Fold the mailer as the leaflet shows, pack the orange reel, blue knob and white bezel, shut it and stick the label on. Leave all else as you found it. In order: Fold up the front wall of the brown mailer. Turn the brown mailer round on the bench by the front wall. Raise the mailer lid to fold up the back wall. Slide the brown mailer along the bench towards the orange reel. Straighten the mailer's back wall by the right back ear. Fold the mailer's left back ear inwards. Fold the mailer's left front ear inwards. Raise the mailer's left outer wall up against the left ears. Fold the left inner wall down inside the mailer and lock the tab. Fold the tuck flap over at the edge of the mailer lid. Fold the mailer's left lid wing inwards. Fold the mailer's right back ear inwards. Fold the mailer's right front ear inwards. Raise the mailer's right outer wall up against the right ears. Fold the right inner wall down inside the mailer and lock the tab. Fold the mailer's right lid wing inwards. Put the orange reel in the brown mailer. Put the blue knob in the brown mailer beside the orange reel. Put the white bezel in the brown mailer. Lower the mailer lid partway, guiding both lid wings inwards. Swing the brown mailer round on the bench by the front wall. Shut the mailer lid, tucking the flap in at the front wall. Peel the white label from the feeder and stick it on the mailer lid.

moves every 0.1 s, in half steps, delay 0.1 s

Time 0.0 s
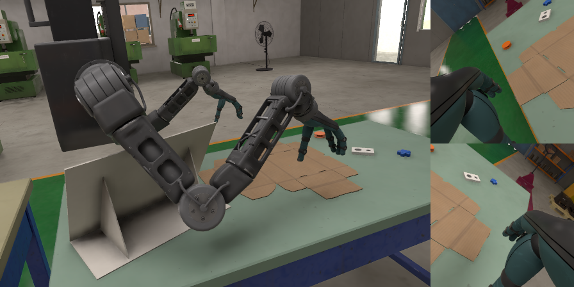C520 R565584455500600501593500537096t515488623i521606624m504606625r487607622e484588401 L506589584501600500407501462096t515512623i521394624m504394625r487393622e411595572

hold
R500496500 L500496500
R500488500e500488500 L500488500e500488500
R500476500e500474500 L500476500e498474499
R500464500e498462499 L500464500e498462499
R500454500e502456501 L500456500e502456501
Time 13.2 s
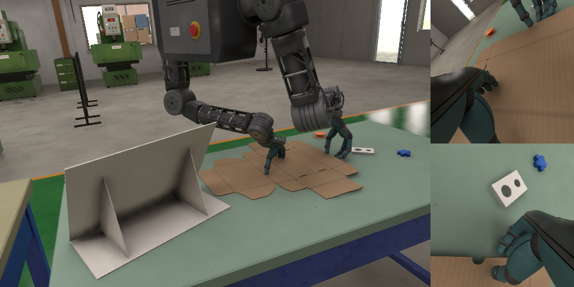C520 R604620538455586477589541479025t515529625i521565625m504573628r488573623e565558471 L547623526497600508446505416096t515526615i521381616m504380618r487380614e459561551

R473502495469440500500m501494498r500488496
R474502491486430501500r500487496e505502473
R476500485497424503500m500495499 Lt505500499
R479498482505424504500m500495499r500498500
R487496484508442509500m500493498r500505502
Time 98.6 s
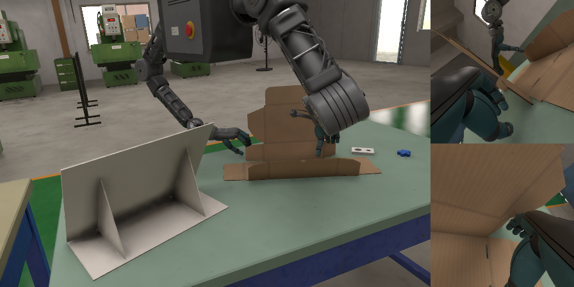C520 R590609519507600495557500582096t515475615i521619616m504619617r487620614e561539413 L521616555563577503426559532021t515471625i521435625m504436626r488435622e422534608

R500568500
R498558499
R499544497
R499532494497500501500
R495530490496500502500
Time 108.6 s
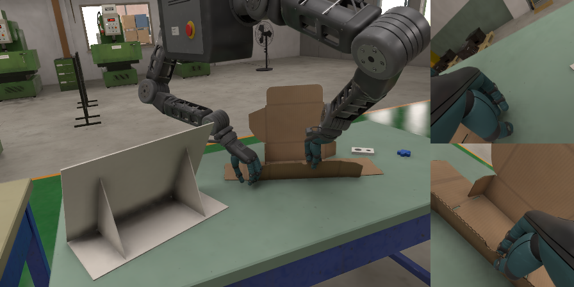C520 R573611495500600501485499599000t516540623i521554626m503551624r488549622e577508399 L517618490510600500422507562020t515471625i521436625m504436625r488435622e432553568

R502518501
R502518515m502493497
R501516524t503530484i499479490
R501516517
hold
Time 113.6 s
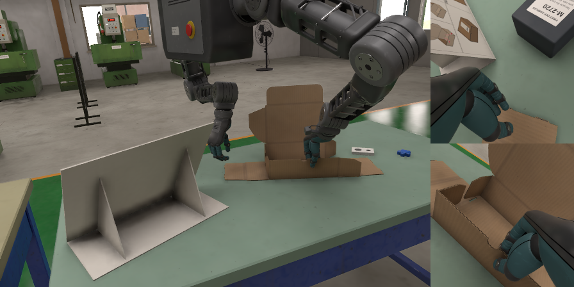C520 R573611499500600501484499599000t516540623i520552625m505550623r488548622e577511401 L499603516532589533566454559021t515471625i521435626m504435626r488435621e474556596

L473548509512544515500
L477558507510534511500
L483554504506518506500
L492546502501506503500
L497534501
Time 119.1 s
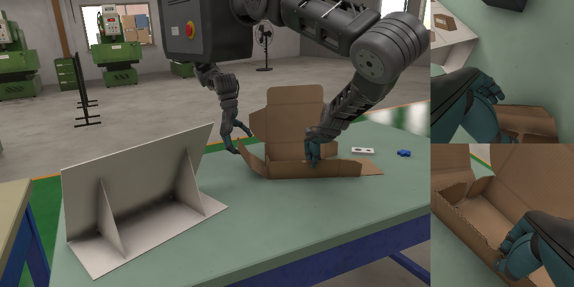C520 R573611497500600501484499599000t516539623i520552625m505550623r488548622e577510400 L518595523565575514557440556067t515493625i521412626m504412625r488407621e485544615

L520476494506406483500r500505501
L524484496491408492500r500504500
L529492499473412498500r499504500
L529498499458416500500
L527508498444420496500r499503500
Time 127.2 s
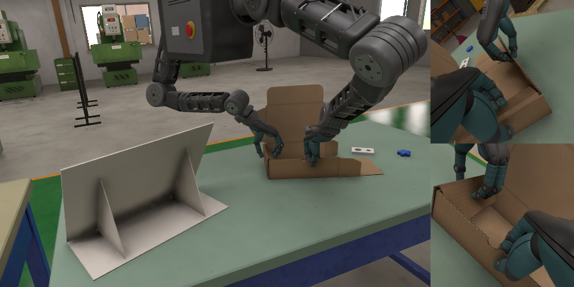C520 R573611499500600501484499599000t516540623i520552625m505550623r488548622e577511401 L540605518500600500400500505038t515478624i520425625m504425625r488428621e439556570

Lt500497500i501500500
L500500500t501491499i500504500m500503500
Lt500500501m500504500
Lt500502501m500504501
Lt500501500m500500501
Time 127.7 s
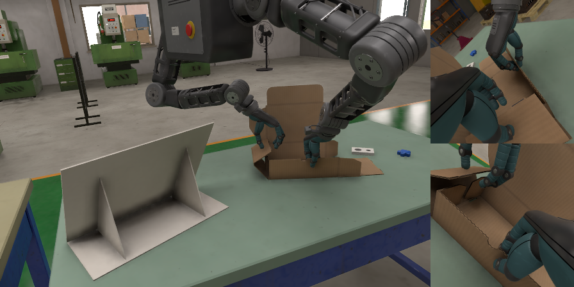C520 R573611499500600501484499599000t516540623i520552625m505550623r488548622e577511401 L540598518500600500400500505035t515475624i521426625m504424625r488427621e439556569

L502500501t500502500m500502500
hold
Lm500502500
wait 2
Lt500495500i500504500m500505500r500504500
hold
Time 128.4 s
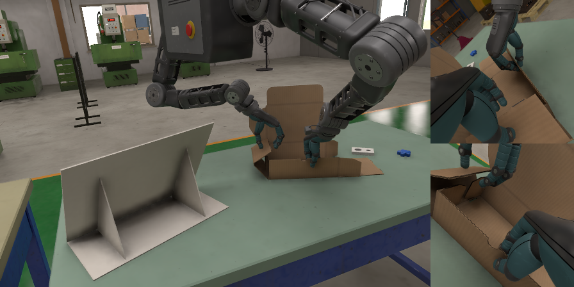C520 R573611499500600501484499599000t516540623i520552625m505550623r488548622e577511401 L540598518500600500400500505037t515479624i521427625m504427625r488427621e439556569

Lt500495500i500504500m500505500r500504500
Lt500495500i500504500m500505500r500504500
Lt500496500i500504500m500505500r500504500
Lt500496500i500504500m500505500r500504500
Lt500496500i500504500m500505500r500504500
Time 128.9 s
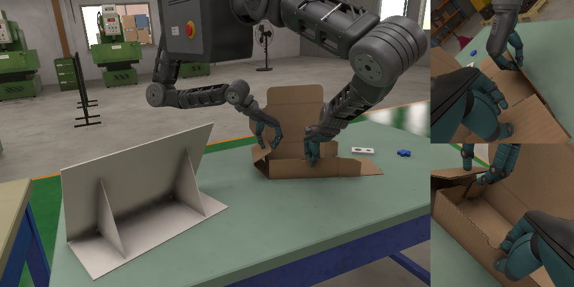C520 R573611499500600501484499599000t516540623i520552625m505550623r488548622e577511401 L540598518500600500400500505022t515471625i521434625m504436625r488434621e439556569

Lt500496500i500504500m500505500r500504500
Lt500495500i500504500m500505500r500504500
Lt500500499i500504500m500503500r500504500
Li500504500m500500499r500504500
Lt500500499i500504500r500504500
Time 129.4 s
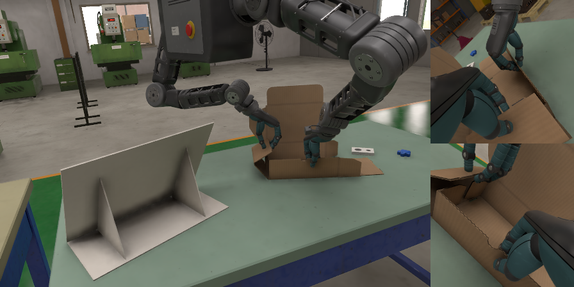C520 R573611499500600501484499599000t516540623i520552625m505550623r488548622e577511401 L540598518500600500400500505014t515469625i521439625m504441626r488439621e439556569

Li500505500r500504500
Lt500500501i500505500r500499500
hold
Lt501486496i499506497m500503499r500501500
Lt503472489i499512494m500507497r500503499
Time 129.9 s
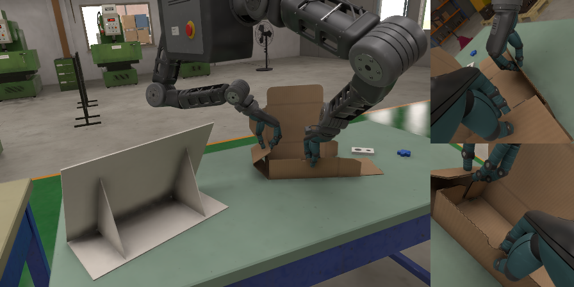C520 R573611499500600501484499599000t516540623i520552625m505550623r488548622e577511401 L540598518500600500400500505014t515471625i521445626m504440625r488441621e439556569

Lt504464483i499517491m500509496r500504498
Lt504468485i499519491r500504498
L503504499i497521490m501509496
hold
hold
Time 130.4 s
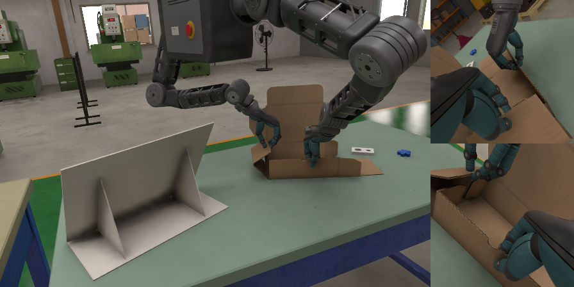C520 R573611499500600501484499599000t516540623i520552625m505550623r488548622e577511401 L540598518499600500400499505006t515465623i523445625m504444624r488443621e440556569

L501506498
L502508501
L502508501
L503508499
L503508499
L503508499t504474489i498519491m500507497
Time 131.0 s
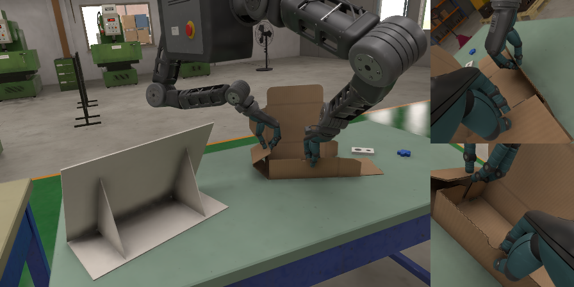C520 R573611499500600501484499599000t516540623i520552625m505550623r488548622e577511401 L540599518499600500400499505006t515464623i522445625m504444624r488444620e440556569

L500508500t503486494i498511495r500500501
L499508502t503490496i499511496m500502500r500499501
L497512501t502506505i503500502m500500503r500501502
L494520501i503497501r500503501
L490524501t502503503m500502501r500504501
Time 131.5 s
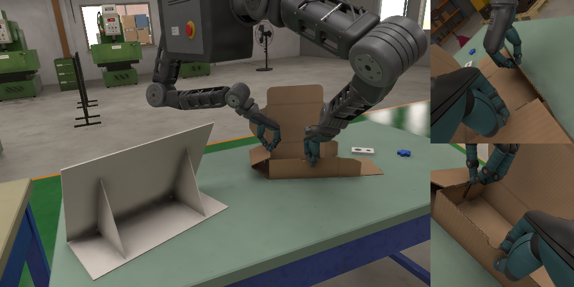C520 R573611499500600501484499599000t516540623i520552625m505550623r488548622e577511401 L540601518500600500400500505000t513455621i519448625m504448624r488445621e439556569

L488528500t502501502i500500499m500501500
L488534500t502498499i499508498m500502498r500505500
L486542501t502500500
L486544501i500507498r500502499
L485544502m500502499r500503498
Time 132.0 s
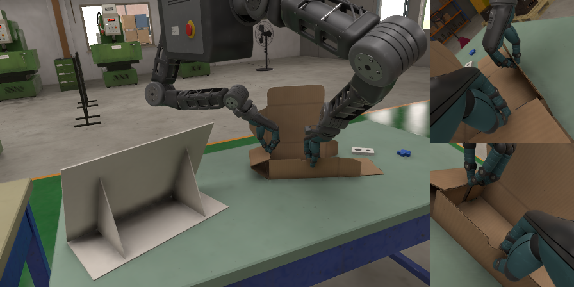C520 R573611499500600501484499599000t517540623i520552625m505550623r488548622e577511401 L540602517502600499400502505000t513455622i521447626m504447625r487450623e438556570

hold
Lr501503499
hold
L493528500
L508498495
L515468491e523508486
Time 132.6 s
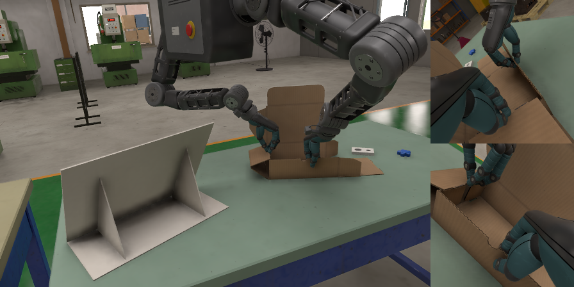C520 R573611499500600501484499599000t516540623i520552625m505550623r488548622e577511401 L540602517501600500400501505000t513455622i521447626m504447625r488450622e438556570

L515444483r500499499e520506482
L499434483t502497499i499505498r500499499
L478438479t502496498i499506498m500502499
L473454483t502494498
L484478492t502494498i499507497m500503499
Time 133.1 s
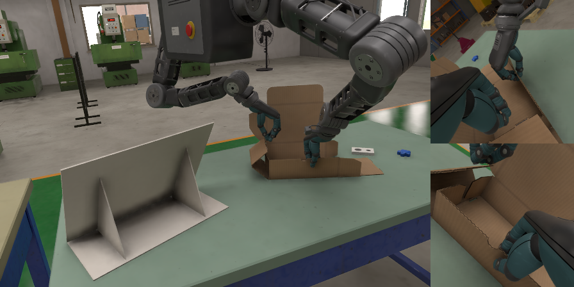C520 R573611499500600501484499599000t516540623i520552625m505550623r488548622e577511401 L539588513500600500400500505000t514456622i521448625m504448624r488451621e440557565

Lt503493498i499508497
Lt502495499i499506498m501502500r500499500
Lt502501501i500502499m501500500r500499501
L491508506502498489500t501507502i501497501m500495501r499494502
L476522516502494471500t501526504i501477504m499478504r498479505
L462534524503494457500t500542503i503457502m499458503r499458503
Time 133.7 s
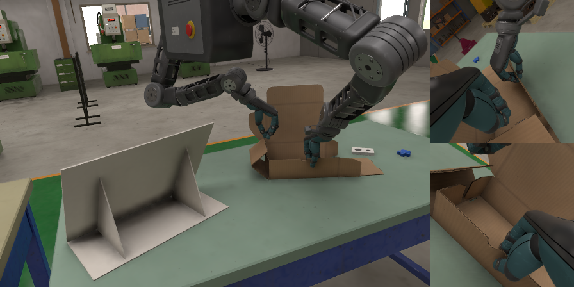C520 R573611499500600501484499599000t517540623i520552625m505550623r488548622e577511401 L538587513503600500400503504000t514458623i521448626m504447625r488449622e438556565

L457538528502496452500t501544499i500454497m500458499r500457500
L462540528500500451500t501531496i499471495m501473497r502471497e445458570
L468544529497504451500m501486497r501487497e466466566
L482546526496506457500i499494498r501493497
L500548519496506465500
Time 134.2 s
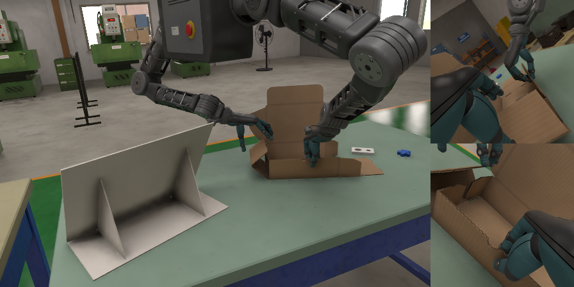C520 R573611499500600501484499599000t516540623i520552625m505550623r488548622e577511401 L530597520544590501410544502094t515509624i521401626m504399626r488399623e422546583

L520546510495504474500r500497499
L528540503497502486500
L531522500
L527500498501500503500
L526484500500500507500
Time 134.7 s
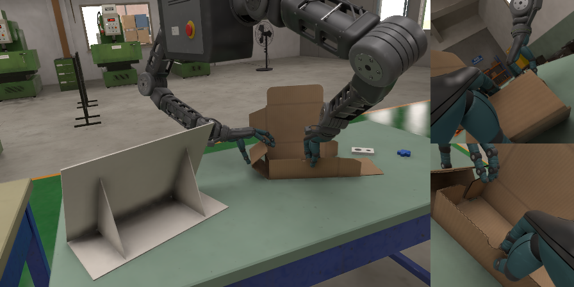C520 R573611499500600501484499599000t516540623i520552625m505550623r488548622e577511401 L534607522560580497420560504096t515511623i521399626m504396626r488395621e428548587

L524480499499500509500
L524482499500498507500
L523486498500500507500
L522488499499500509500
L523490500499500509500t500499501
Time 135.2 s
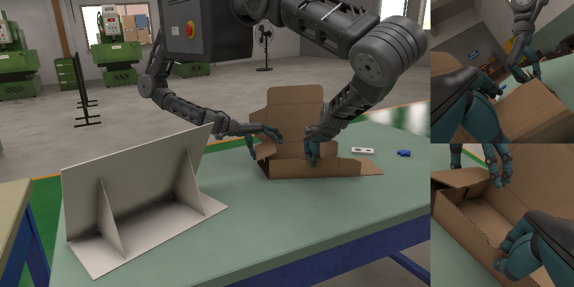C520 R573611499500600501484499599000t516540623i520552625m505550623r488548622e577511401 L540603522555583497417555504096t515511623i521399626m504396626r488395621e429550583

L523492500502500508500
L523494500502500508500
L519494500t500497501
L510496499499500502500
L503500499499500502500
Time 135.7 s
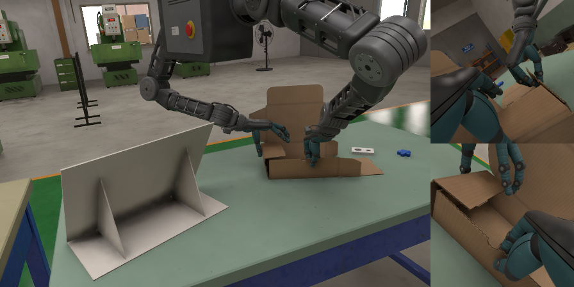C520 R573611499500600501484499599000t516540623i520552625m505550623r488548622e577511401 L546601522549587498413549504096t515512623i521399626m504396626r488395621e432552580

L500500500
hold
hold
hold
R501516494 L487506499501500503500i500502500m500505500r500506500
R502516492 L475512499501500506500t500499501i500509500m500511500r500512500
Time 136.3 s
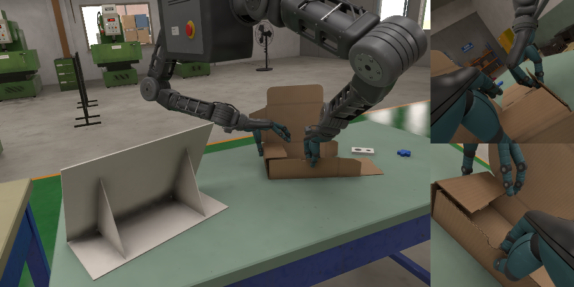C520 R573611499500600501484499599000t516540623i520552625m505550623r488548622e577511401 L546601522548588497412548504096t515511623i521399626m504396626r488395621e432552580

L479510499t501500500i500507499m500511500r500512500
L496506500501500506500t501500500i500505498m500511500r500511500
L511508502501498522500i500500499m500505500r500505500
L521512504502498539500i500504500m500504500r500504500
L524516503503500549500t500491503m500500499r500503500
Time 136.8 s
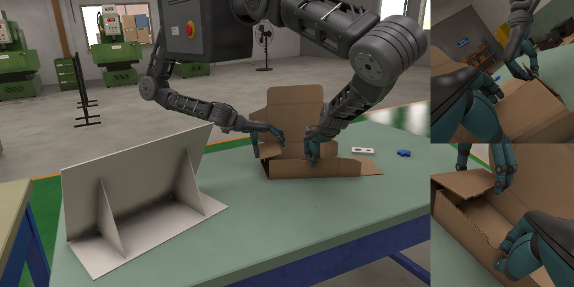C520 R573611499500600501484499599000t516540623i520552625m505550623r488548622e577511401 L543603522540592498408540504086t515511623i521409625m504411626r488411621e431552580

L518518502503502549500t500477504i500510500m500504499
L508512498501502533500t500464503i500516499m500507499
Lt500464501i500516499m500508499r500505500
Lt501468499i500520498m500509499r500507500
Lt501469496i500521497m500507499r500508500
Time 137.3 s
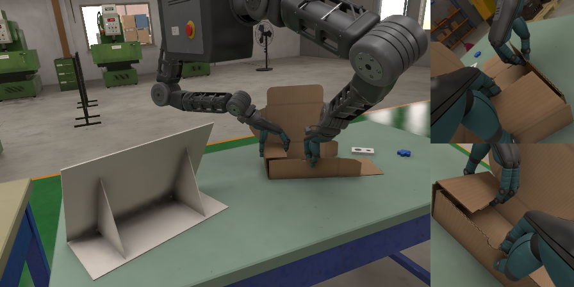C520 R573611499500600501484499599000t516540623i520552625m505550623r488548622e577511401 L545607522509600499400509505065t516496627i521416625m504418624r487411621e443557577

Lt501471497i499520498r500509500
Lt501473497i499517498m500502500
Lt500477499i500511500m500499501
Lt500483500i500507500m500497501r501505500
Lt500489500i500505500r501503500
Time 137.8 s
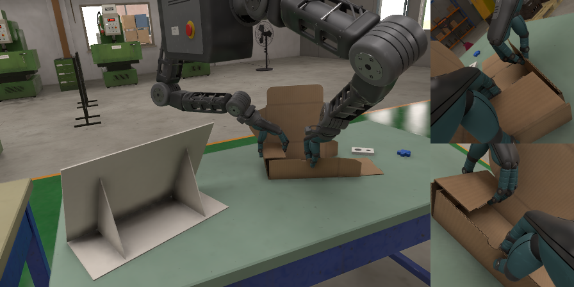C520 R573611498500600501484499599000t516540623i520552625m505550623r488548622e577511401 L545607522508600500400508505061t516496625i521419625m504422624r487415621e443557577

L507494500499500486500t500495501i500503500m500499500r500501500
L510490499499500471500t500499500i500500499m500501499r500499500
L504486498497500463500t500500501i500498500m500499500r499497500
L498484499498500461500t500501501i500496500m500496500r500495500e459484505
L494484499498500461500t500505500i500484501m500484501r500489500e457482502
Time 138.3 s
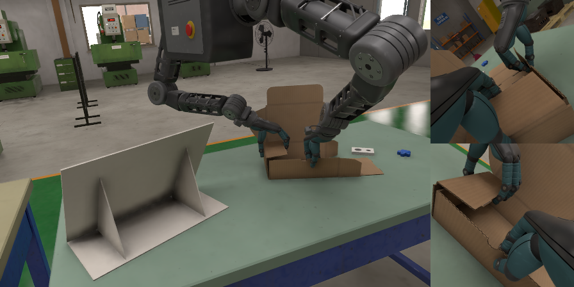C520 R573611498500600501484499599000t516540623i520552625m505550623r488548622e577511401 L547606522521598499402521505068t516502625i521418625m504421624r487413621e438555578

L493486500497500463500t500506499i500483500m500485501r500491500
L494492499497500475500t500505498i500489499
L496498500t500504499i500499500m500496500
L500498500i500503500
hold
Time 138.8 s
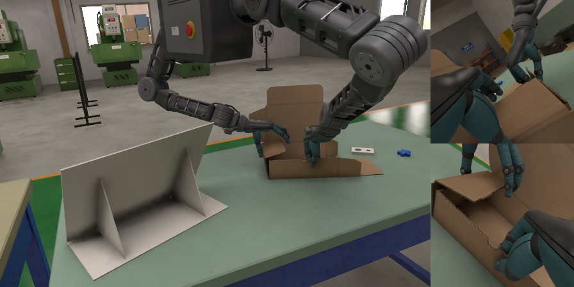C520 R573611498500600501484499599000t516540623i520552625m505550623r488548622e577511401 L546602521548588497413548504095t515512623i521401625m504404625r487403621e430552577

hold
Lt501498501
hold
Lt501497501
L500500500501500498500t501498500i500502500m500501500r500502500
L494502501501500494500t500499500i500513500m500512500r500512500
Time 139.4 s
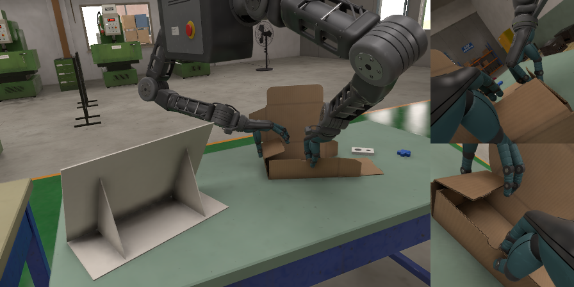C520 R573611498500600501484499599000t516540623i520552625m505550623r488548622e577511401 L546602522548588497413548504095t515513623i521404625m504404625r487403621e430552577

L486504501500500488500t500501500r500512500
L481506500499500490500i500510500m500511500r500511500e482490498
L486510501498500499500t500487504m500501500
L497510501501500514500t500487504i500501500
L511508502502498527500m500498500r500502500
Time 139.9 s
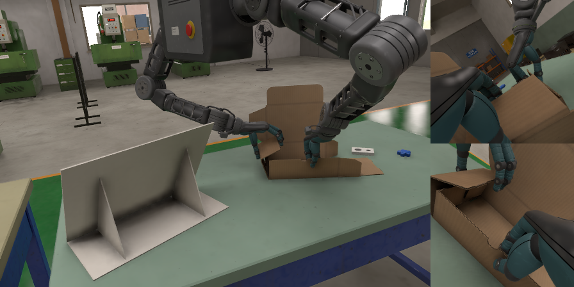C520 R573611498500600501484499599000t516540623i520552625m505550623r488548622e577511401 L543603522553585497415553504080t515512623i521417625m504416625r487417622e427550577

L514508499502500534500t500490502i500504500m500502500r500502500
L513508501502500539500t500490502i500505500
L512510500502500539500i500506500m500503500
L510510499502500539500t499491501i500507500m500503500r501504500
L507508500501502529500t499489501m500503499
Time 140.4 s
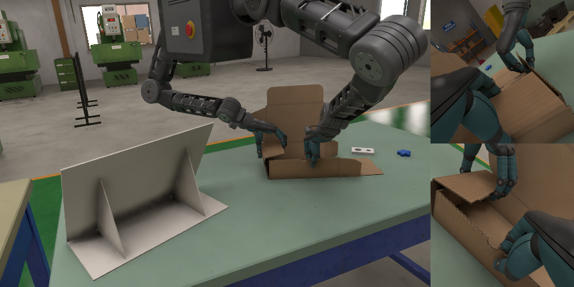C520 R573611498500600501484499599000t516540623i520552625m505550623r488548622e577511401 L545606522525597499403525504071t515504625i521418625m504417625r487415622e435554575

Lt499488501i500508499m500503499r500504500
Lt499487500i500509499m500503499r500504500
Lt499486501i500510499m500503500r500505500
Lt499485501
Lt499484501i500509499m500502500r500505499
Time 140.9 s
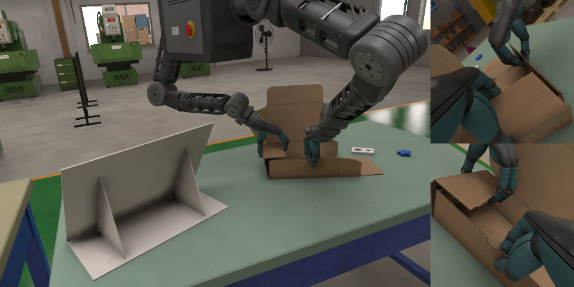C520 R573611498500600501484499599000t516540623i520552625m505550623r488548622e577511401 L545607522513599499401513505065t516500625i521421625m504421624r487417622e440556575

Lt499482501i500510499
L500496500
Lt499480501i499510499m500501500r500505500
Lt499479501i499511499
L501498503t499478500m500501500
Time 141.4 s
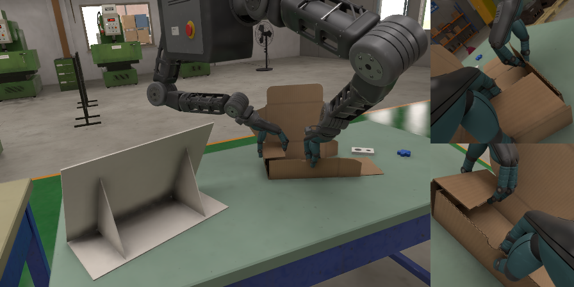C520 R573611498500600501484499599000t516540623i520552625m505550623r488548622e577511401 L545607521513599499401513505063t516500625i521422625m504423624r487419621e439556575

Lt499477500i500512499m500501500
Lt499476500i500513499m500502500r501506500
hold
Lt499474500i500515498
Lt499473499m500501499r500507499
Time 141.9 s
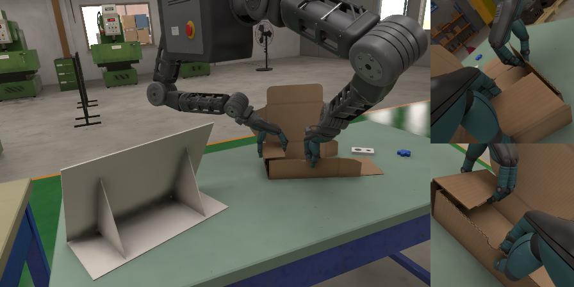C520 R573611498500600501484499599000t516540623i520552625m505550623r488548622e577511401 L545607521513599499401513505061t516499625i521422625m504425624r488419622e439556575

L503496502500500496500t499483501i500509499r500504500
L503492502499498486500t500497500i500501500m500499500r500501500
L502486501499498476500t500502500i500498500m500497501r500498500
L499482502498500466500t500502500i500496500m500495501r500496500
L496482502498500461500t500503500i499490500m500490500r500490500
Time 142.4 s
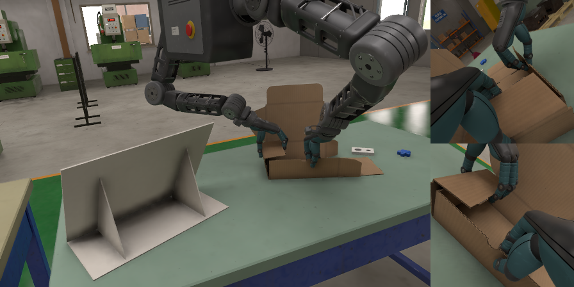C520 R573611498500600501484499599000t516540623i520552625m505550623r488548622e577511401 L546606521519598499402519504064t516502625i521422625m504426624r488419622e436555575

L493484503498500461500t499503500i499484500m500484501r500487500
L494488499498500468500t499503500i500489500r500491500
Li500496500m500492500r500497500
L498500499500500496500t499500500
hold
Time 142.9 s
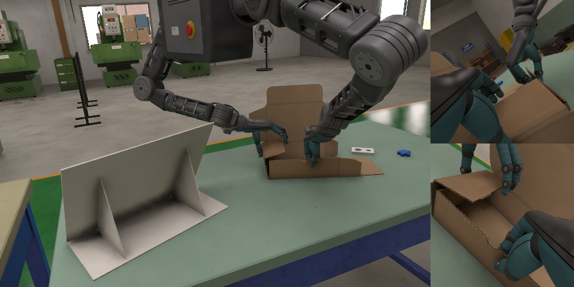C520 R573611498500600501484499599000t516540623i520552625m505550623r488548622e577511401 L546602522548587497413548504089t515510624i521406625m504408625r488405622e427550572

L500500500
Lt500498500
hold
hold
L504496500500500496500t500497501i500512500m500512500r500511500
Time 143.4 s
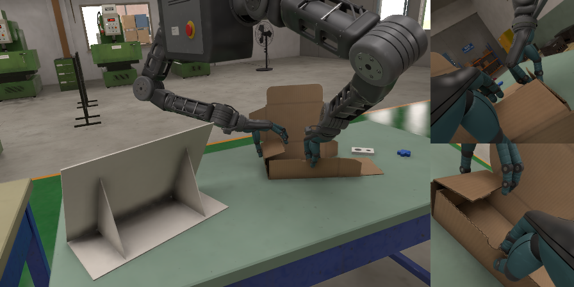C520 R573611498500600501484499599000t516540623i520552625m505550623r488548622e577511401 L546602521549587498413549504089t515511623i521407625m504407625r488406622e427550572

L506492499500500493500
L500496500499500497500i500512500m500512500r500511499
L496500500499500502500t500492502i500499500m500499500
L494502501t501481503i500503500m500499500
Lt501468503i500510499m500503499
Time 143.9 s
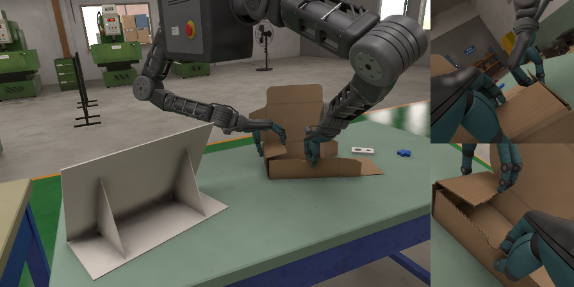C520 R573611498500600501484499599000t516540623i520552625m505550623r488548622e577511401 L546601521551586497414551504075t515509624i521419625m504420625r488419621e426550572

L500500500t502460500i500518498m500508499
Lt501473499i500511498m500505499
Lt501478497i500505499m500505500r500505500
Lt501487498i500498500m500502500r500506500
Lt501495499i500494501m500500501
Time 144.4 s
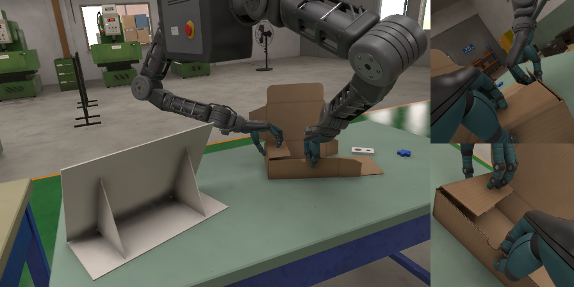C520 R573611498500600501484499599000t516539623i520552625m505550623r488548622e577511401 L544602521549587497413549504046t514490626i521433623m504425624r488420621e426549572

L512496503500500500500t501501500i500491502m500496501
R503516499 L513500506502500513500t501501500e518510509
R502516501 L515506507501500529500e536518515
L514512504502502539500t500494500i500502500m500502500r500503500
L512514500503502542500
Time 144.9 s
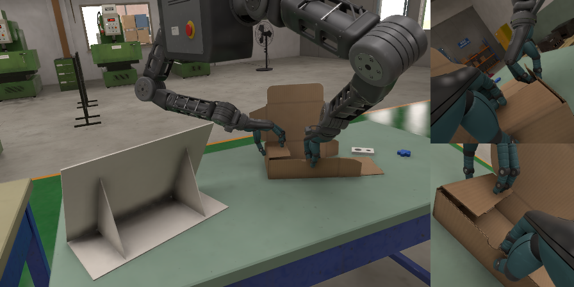C520 R573611499500600501484499599000t516540623i520552625m505550623r488548622e577511401 L546602522541591498409541504058t515496625i521424626m504422625r488425621e429551574

L512516500503502544500
L513518498503502544500t500493500i500502500m500502500r500502500
L508514498503502530500t500491499i500503499m500503499
L503508499502500513500t500490499i500503499
L502504501t501487499i500504499m500503499r500502500
